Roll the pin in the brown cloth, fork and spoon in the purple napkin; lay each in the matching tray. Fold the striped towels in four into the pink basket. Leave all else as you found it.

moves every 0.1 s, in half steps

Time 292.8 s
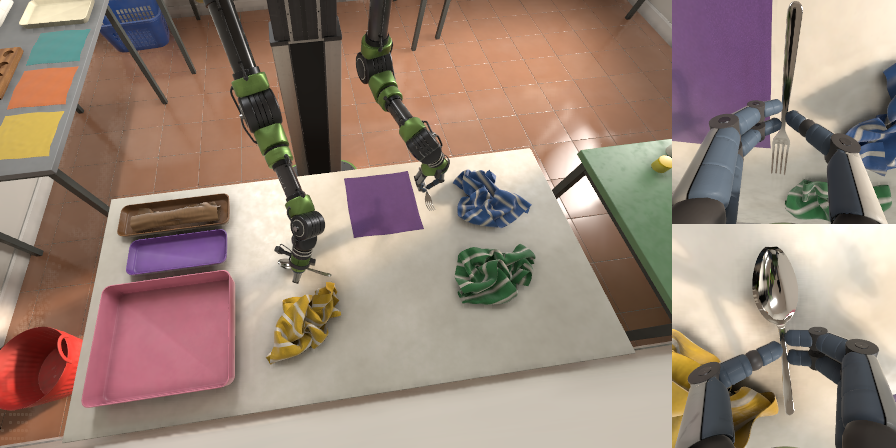C564 R469757335490599509527494596002t500490629i512509630m488509630e446663418 L579745408498600495599503511003t500510644i512490646m488491646e530682488

R496496502 L482498498500510500500
R496492504 L467500495500516502500
R495490509 L455500492498522502500
R493490509 L447500491498528502500
R491490511500498500500 L443500490498530502500
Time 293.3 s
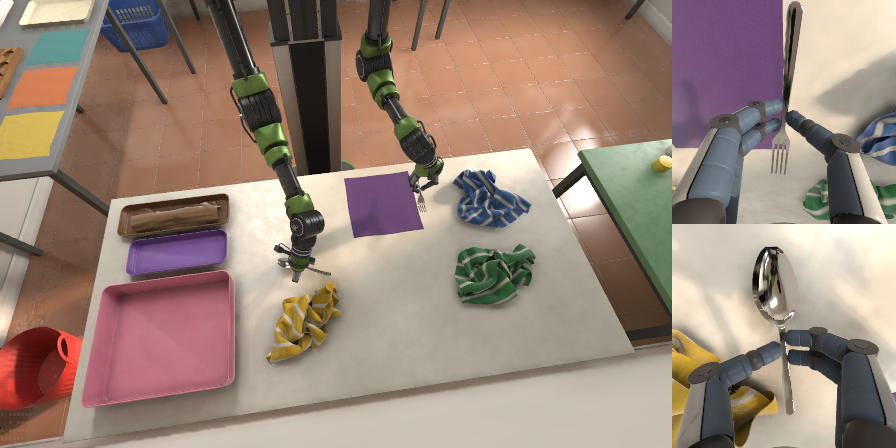C564 R468756336490599509527494596002t500490629i512509630m488509630e445664420 L573745406496600495600504499003t500510644i512490646m488491646e530681491

R491488509 L441500490500532502500
R491490511 L441502490500532502500
R491492511500498500500 L441502490498532502500
R491492511 L441502490498532502500
R489492511 L439502490498532502500
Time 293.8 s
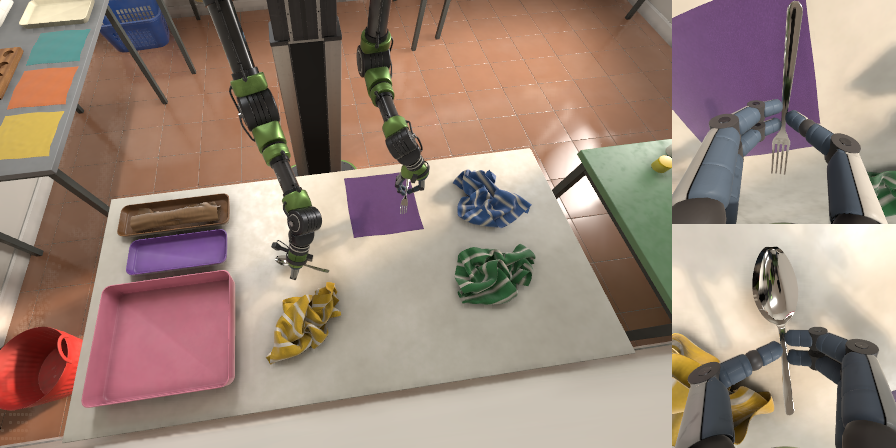C564 R467754338490599509525494597002t500490629i512509630m488509630e443667424 L561746404494600496597505475003t500510644i512490646m488491646e530681495

R487492511 L439502490500532502500
R487494511500498500500 L439502490500532502500i500505498m500505498
R487494511 L441502490500532500500
R485496514500498500500 L441502490500532500500
R485494514 L441502490500532500500
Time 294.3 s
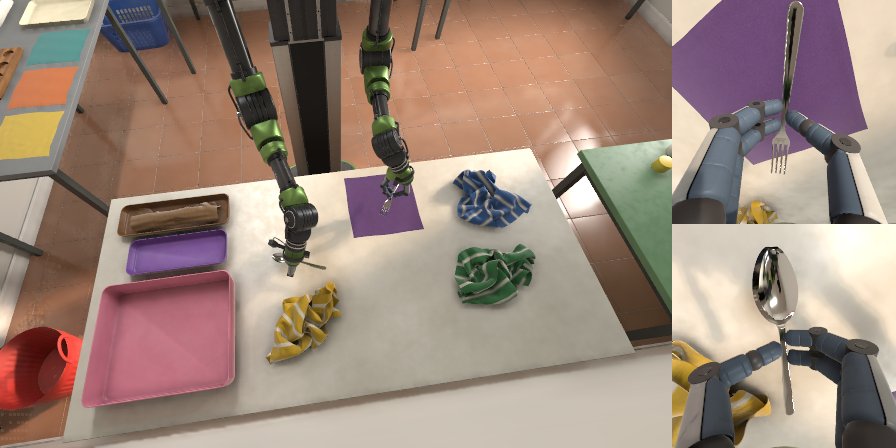C564 R464753340490599509524494597002t500490629i512509630m488509630e441670427 L548747401493600498588505453003t500510644i512490646m488491646e531681497

R483494516500498500500 L441502490498532500500
R481496516500498500500 L443502492498532500500
R480496516500496500500 L443502492500532500500
R480496516 L441504490500532502500
R480496516 L441504490500532502500
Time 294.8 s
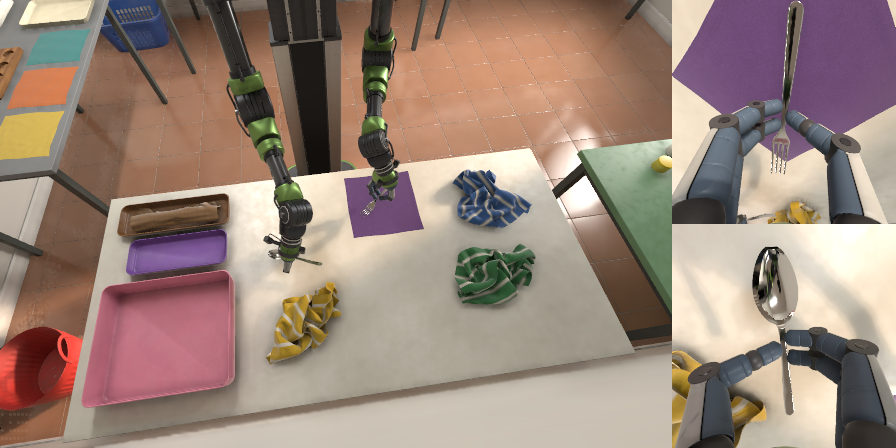C564 R460753343490599509522494597002t500490629i512509630m488509630e438672432 L536747399493600500575505434003t500510644i512490646m488491646e533681497

R480496516500498500500 L441504490500532502500
R478498516 L441502490500532500500
R478496516 L439502490500532500500
R480498518500498500500 L437504490498530502500
R480498518 L437504490500530502500
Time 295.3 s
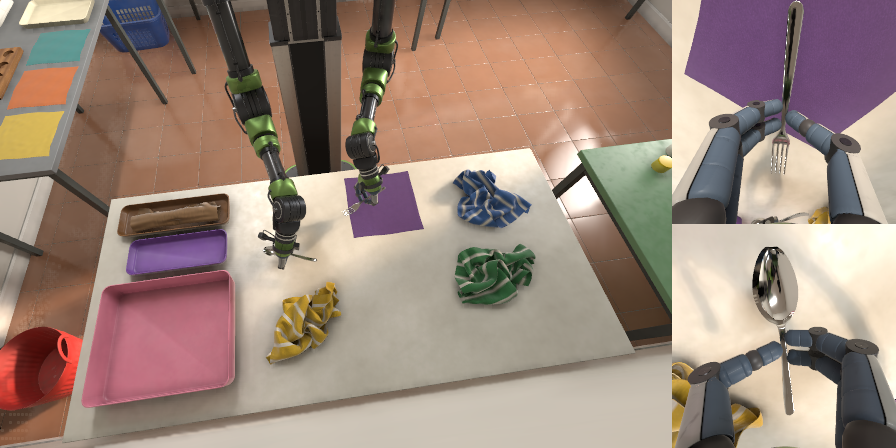C564 R456752346490599509521494597002t500490629i512509630m488509630e435675437 L523749397493600502558505418003t500510644i512490646m488491646e534681494

R480498520500498500500t500503499i500496497m500497499 L435504490500530502500
R480498518 L435504488500532500500
R480498518500498500500 L433504489498532500500
R478500520 L433504489498530500500
R478498520500498500500 L433504491500530502500
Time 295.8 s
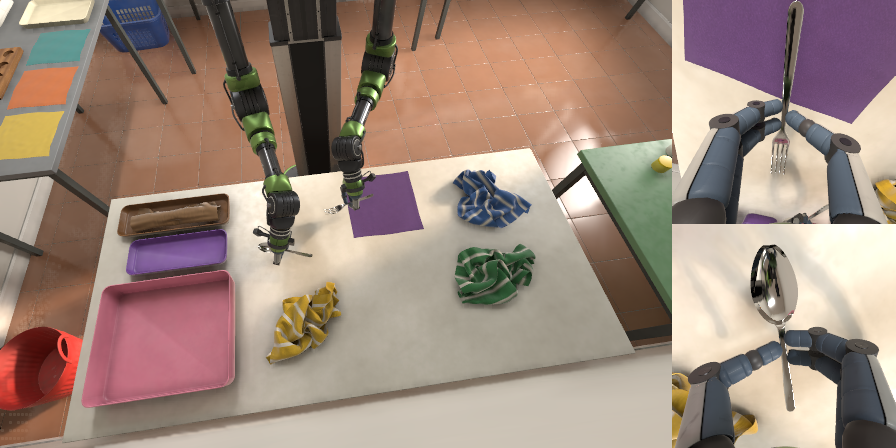C564 R452752350490599508520494598002t500490629i512509630m488510631e433677442 L509750394494600503538505407003t500510644i512490646m488491646e534681490

R480498520 L431504491500530502500
R480498520 L433504491500530502500
R480498520 L437504490500528500500
R484500518500498500500 L447504491500522500500
R487498511i500497499 L459502494500516500500
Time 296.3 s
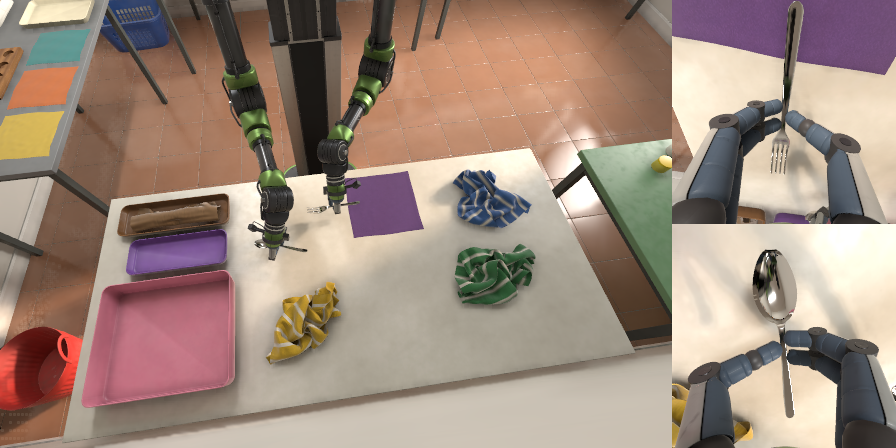C564 R448752353490599508519494598002t500490629i512509629m488509631e430678447 L496751392494600505519506402003t500510644i512490646m488491646e532682484

L476500496
R496498504t500503499i500499501m500498499
L498500502500502502500
Rm500498499
Rt500502500i500499500m500498500
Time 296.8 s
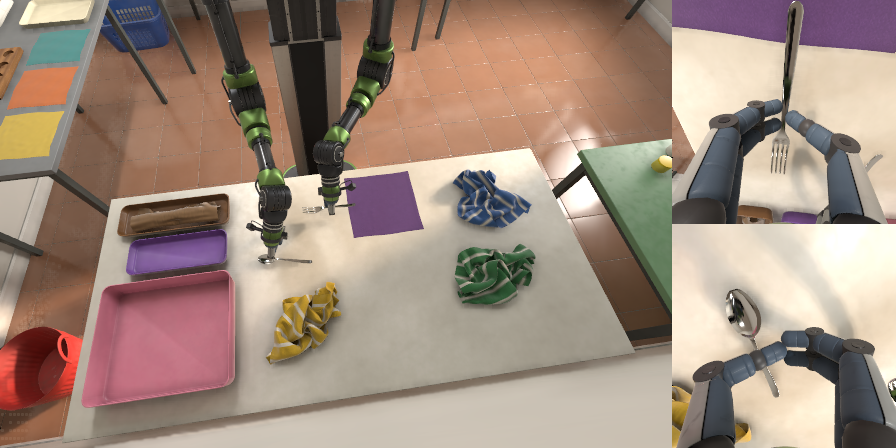C564 R447752354490599508519494598000t500494627i512506629m488506629e430679448 L492751391494600505514506401003t500510644i512490646m488491646e531682483

L500498502
Ri500498500
Rm500498500
Rt500502499
R500498500t500500501i500499500m500499500
R502498496500498496500
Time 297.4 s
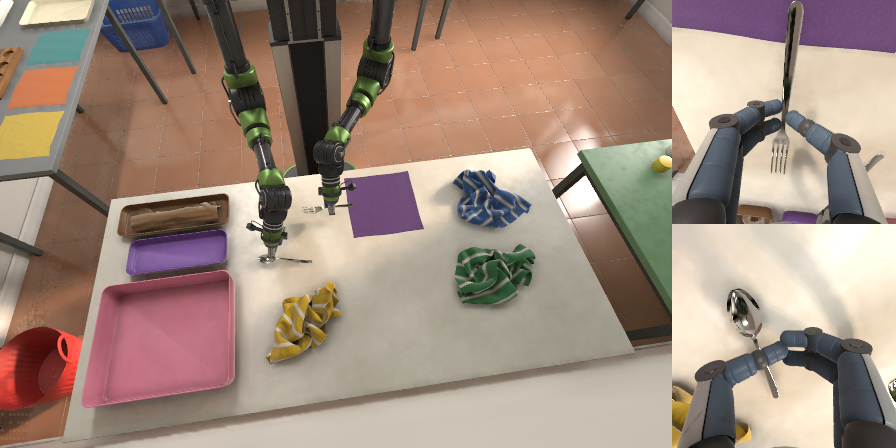C564 R447752354490599508519494598000t500495628i512505630m488505630e430679448 L492751391494600505514506401003t500510644i512490646m488491646e531682483

R503500492497496494500i500500501m500501500
R505500485497494490500t500497500i500503500m500503500
R506502481495492488500t500493501i500507501m500507501
R506504479497492488500t500491500i500508500m500508500
R508506479497492488500i500507500
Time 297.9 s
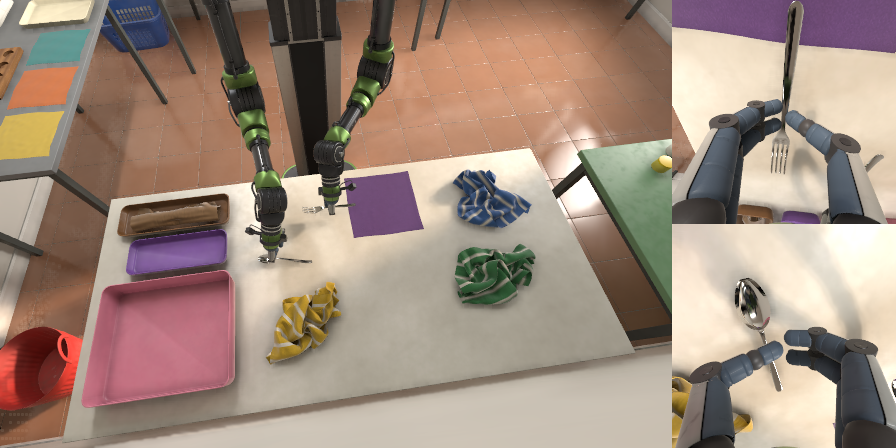C564 R448753351496600506514494599004t500489629i512510631m488510630e429678446 L492751391494600505514506401003t500510644i512490646m488491646e531682483

R508508479497490492500t500495500i500505500m500505500
R508510479497490494500t500496500i500504500m500504500
R508514479498490496500
R508520481500490498500t500498500i500502500m500502500
R508524481500490498500
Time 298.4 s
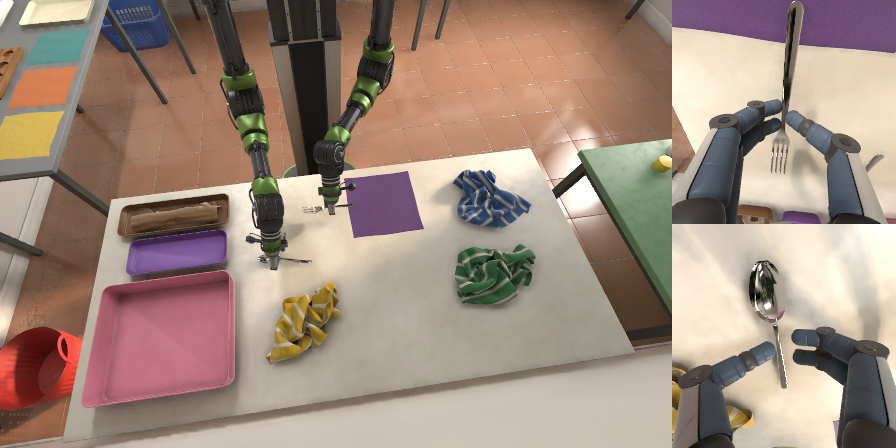C564 R450756346500600505507495600016t500483629i512516630m488516630e430677442 L492751391494600505514506401003t500510644i512490646m488491646e531682483

R506522483500490500500
R505520489
R503512494498496500500
R504506498
R502502500
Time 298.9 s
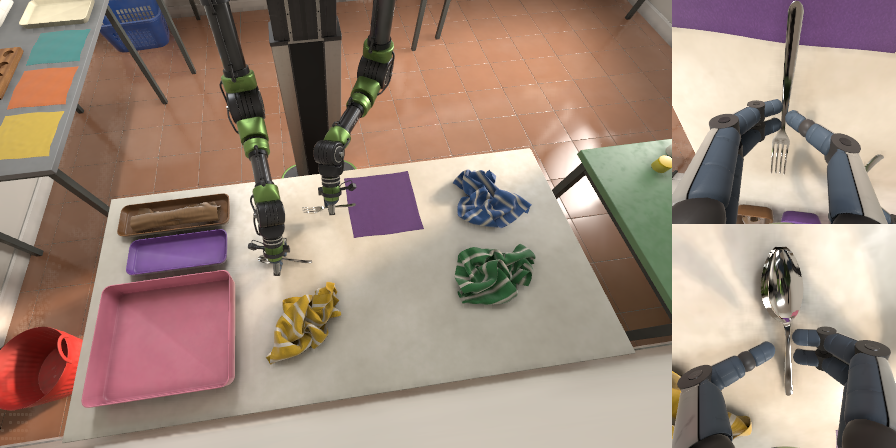C564 R451760343500600505502495600017t500482629i512516631m488516630e431676438 L492751391494600505514506401003t500510644i512490646m488491646e531682483

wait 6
R502500502
hold
hold
R500498502
hold
hold
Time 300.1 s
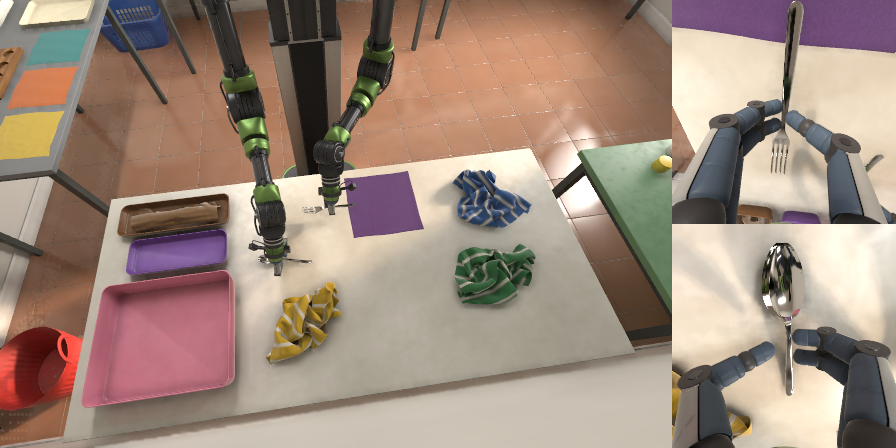C564 R451760343500600505502495600017t500482629i512516631m488516630e431676438 L492751391494600505514506401003t500510644i512490646m488491646e531682483

hold
R498500502502498500500
R496502504
R495502507
R495504507502500500500
R497506506
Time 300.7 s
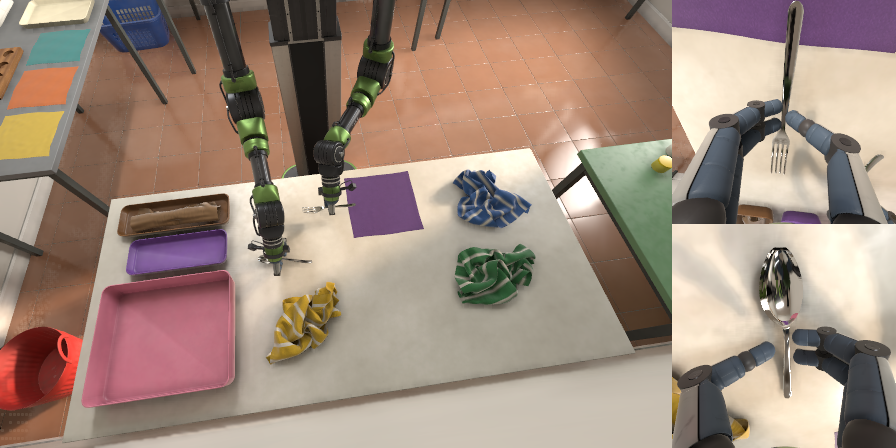C564 R450761344500600506501494600017t500482629i512516631m488516630e431676438 L492751391494600505514506401003t500510644i512490646m488491646e531682483

R498508504
R500508502
R500508502
R500508502
R500508502
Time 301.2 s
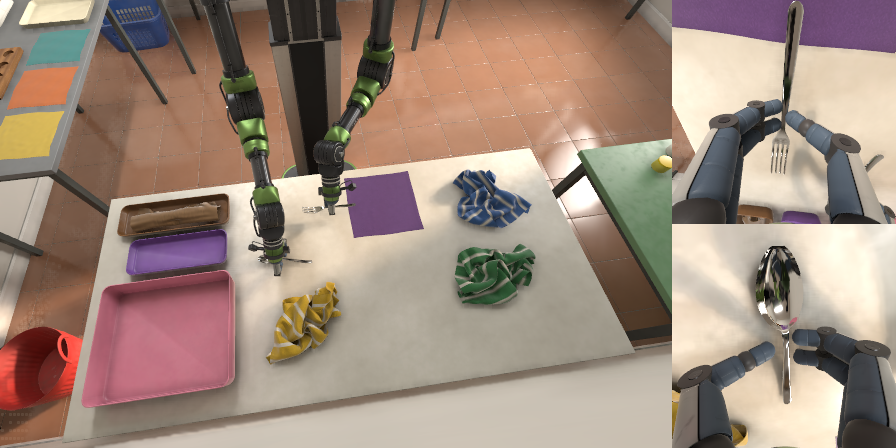C564 R450763344500600506501494600017t500482629i512516631m488516630e431675437 L492751391494600505514506401003t500510644i512490646m488491646e531682483

R500506502
hold
hold
R500500502
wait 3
Rt500502499i500498499m500498499
R500500502502500500500t500504498i500496499m500497499
Rt500504498
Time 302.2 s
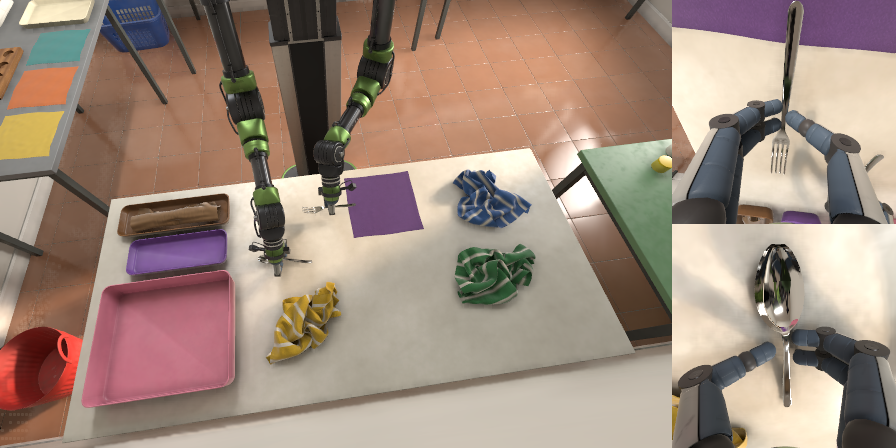C564 R450764344500600506501494600014t500484628i512515630m488515630e431675436 L492751391494600505514506401003t500510644i512490646m488491646e531682483

Rt500505498i500496499m500496499
Rt500503499
Rt500500502i500498501m500498501
R500498502502500500500t500498502i500500501m500501501
Rt500501500i500499500m500499500
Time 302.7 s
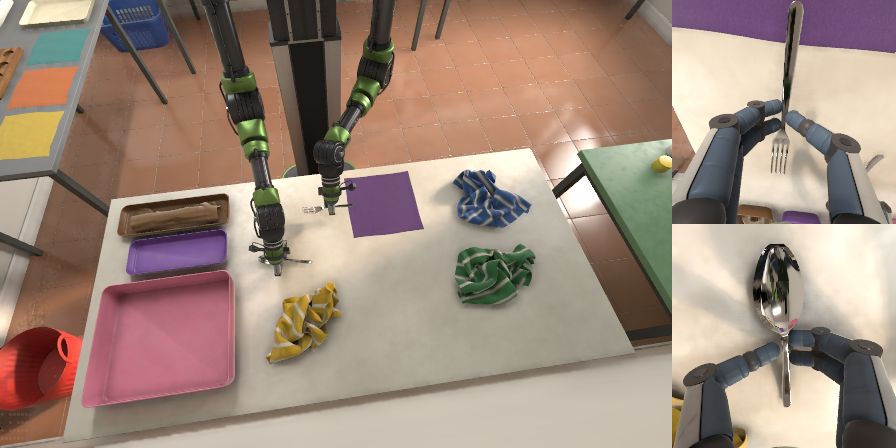C564 R450764344500600507501493600007t500487628i512511630m488512630e431675436 L492751391494600505514506401003t500510644i512490646m488491646e531682483

Rt500503501i500496500m500496500
hold
Rt500503502i500496501m500496501
R498498502502500500500t500504501i500496501m500496501
Rt500499500i500500501m500498500
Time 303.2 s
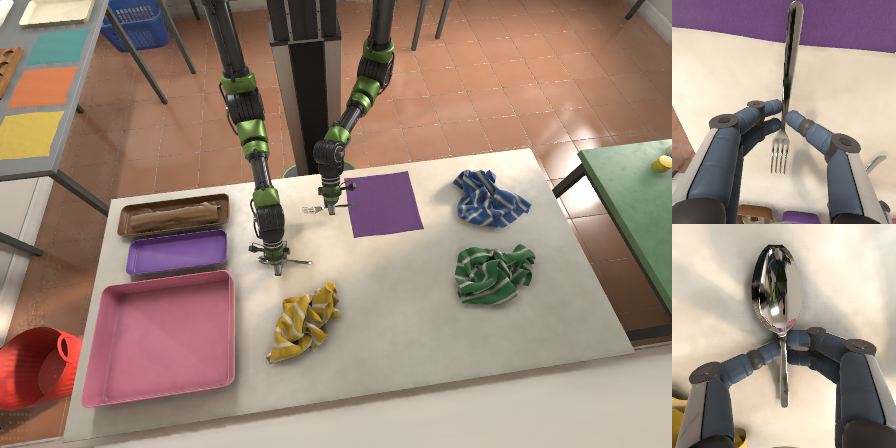C564 R450764344500600508501492600000t500491630i512508631m488508631e431675435 L492751391494600505514506401003t500510644i512490646m488491646e531682483

Rt500501499i500499499m500499499
R500498502t500503497i500498497m500498498
Rt500507496i500494496m500495497
hold
Ri500496499
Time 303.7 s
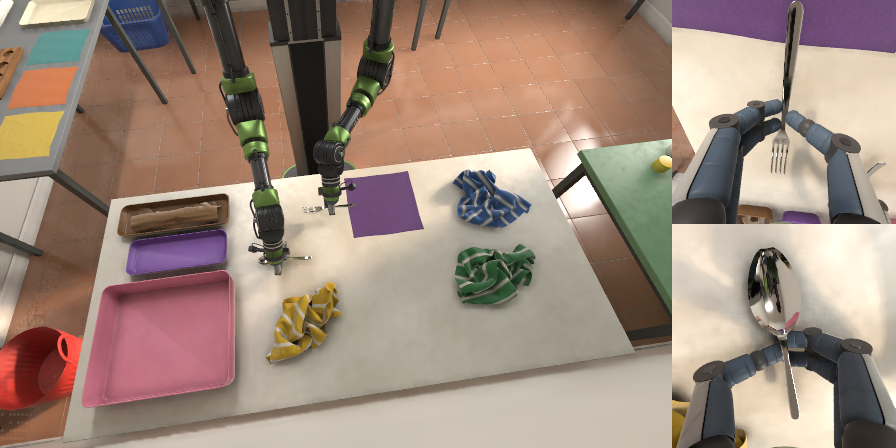C564 R450764344500600509501491600000t500495627i512504628m488504629e431674435 L492751391494600505514506401003t500510644i512490646m488491646e531682483

Rt500503499
hold
Rt500503499i500497499
Rm500497499
R500494502t500503498
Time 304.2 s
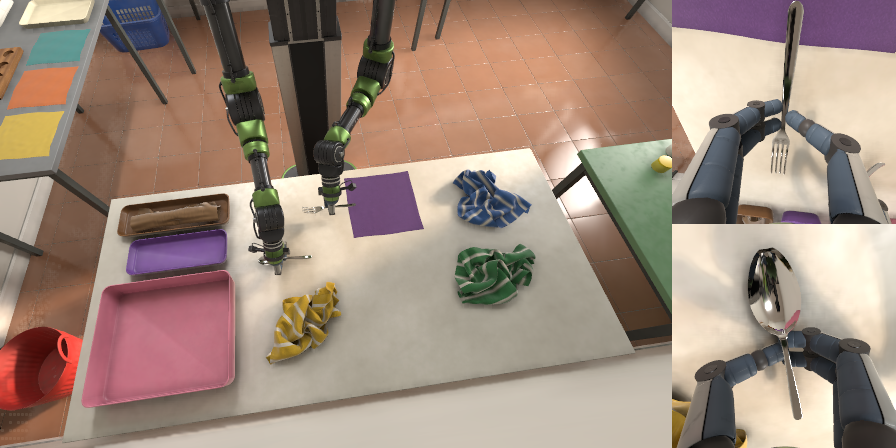C564 R450764344500600509501491600000t500496627i512503629m488504629e431674435 L492751391494600505514506401003t500510644i512490646m488491646e531682483

R500492502
R500490502
R500490502
R500490502
R500490502
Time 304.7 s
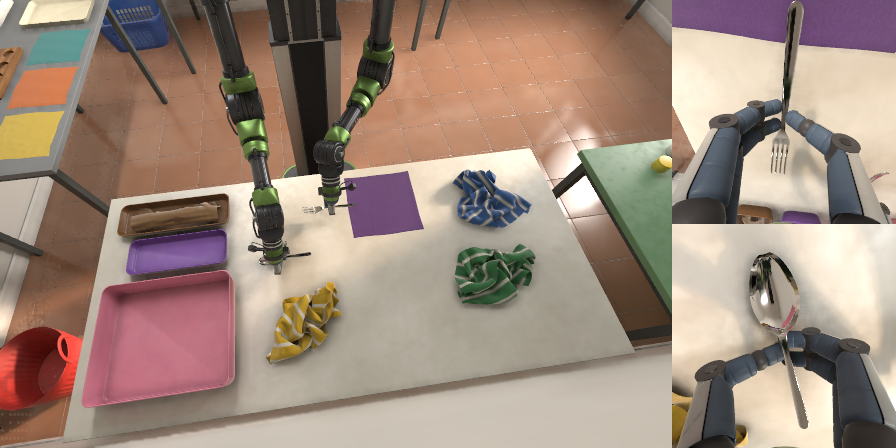C564 R450763344500600509501491600000t500496627i512503629m488504629e431675435 L492751391494600505514506401003t500510644i512490646m488491646e531682483

hold
hold
hold
hold
hold
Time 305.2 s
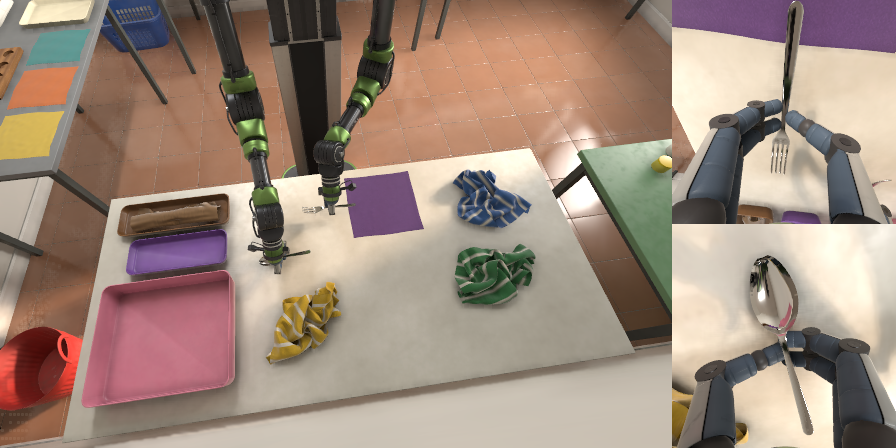C564 R450762344500600509501491600000t500496627i512503629m488504629e431675436 L492751391494600505514506401003t500510644i512490646m488491646e531682483

Rt500502500i500498500m500499500
hold
Ri500498499
Rm500498499
Rm500497499
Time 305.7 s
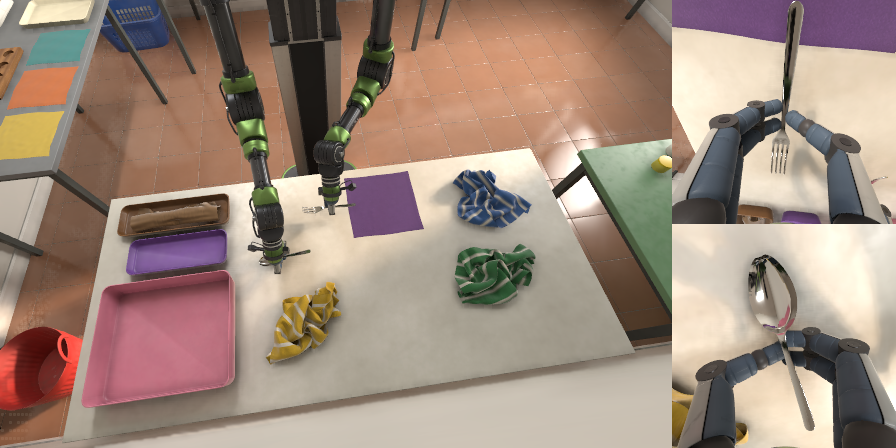C564 R450762344500600509501491600000t500495628i512503630m488504630e431675436 L492751391494600505514506401003t500510644i512490646m488491646e531682483

Ri500497499
hold
Rm500498499
Ri500498499
R500498502500500502500
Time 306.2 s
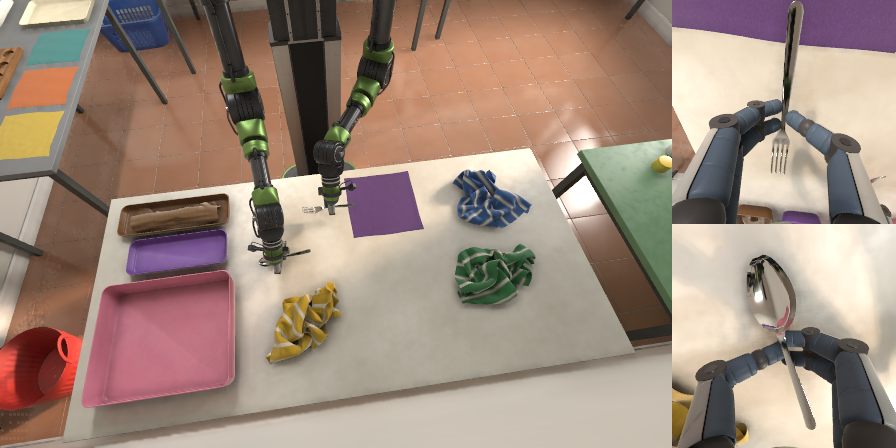C564 R450762344500600509501491600000t500495628i512503630m488503630e431675436 L492751391494600505514506401003t500510644i512490646m488491646e531682483

R500496502 Lt500496499i500506498
R500494502501500506500
R500492502501500506500
R500492502499498508500
R500492502499498510500
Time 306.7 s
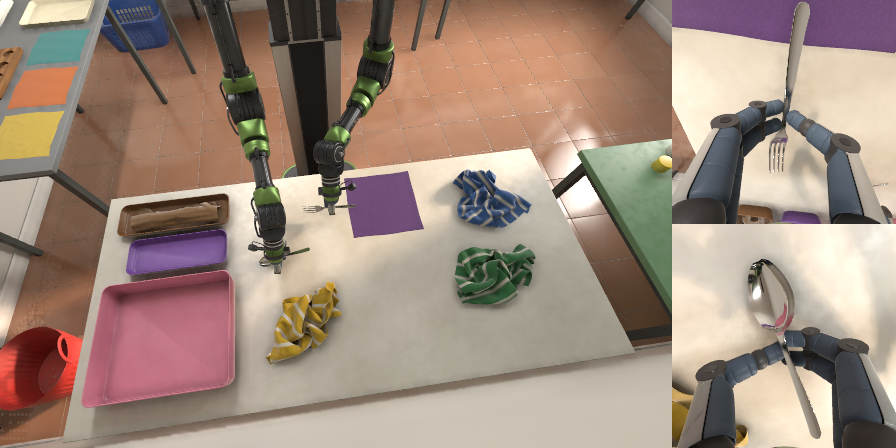C564 R450761344497600509501491600000t500495628i512503630m488503630e431675435 L492751391494600505514506401000t500510644i512493645m488492645e531682483

R500492502499500510500t500503499 Lt500495498
R500492502501500510500t500503498i500497498 L500500502t500496499
Rt500504498m500497498 Lt500503503i500498503m500498503
R500496502500500504500t500503498 Lt500501503i500500503m500500503
Lt500500502i500501502
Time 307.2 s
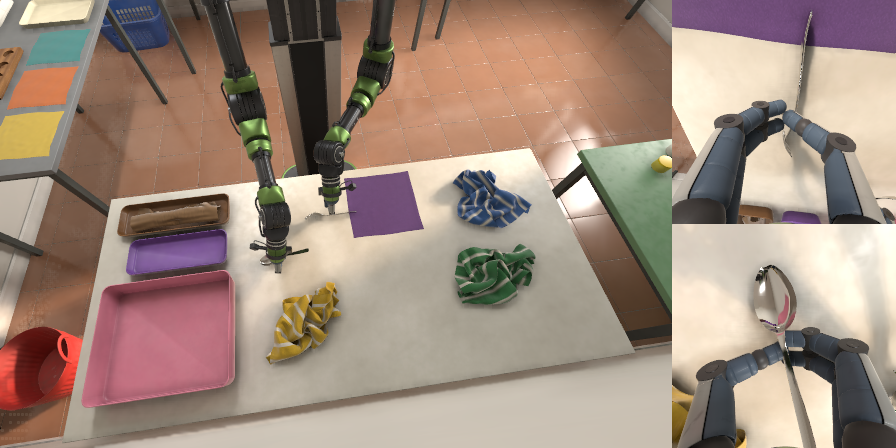C564 R450760344491599510502491600000t500496628i512503630m488503630e433674435 L492751391494600505514506401000t500508645i512494646m488493646e531682483

Rm500498499 Lt500501500i500501500m500499500
Rt500500501i500499500m500499500 Lt500496498i500504498m500504498
Rm500499500 Lt500493497i500506497m500506497
Ri500499500m500499500 Lt500491496i500507497m500507497
Ri500500499 Lt500493497
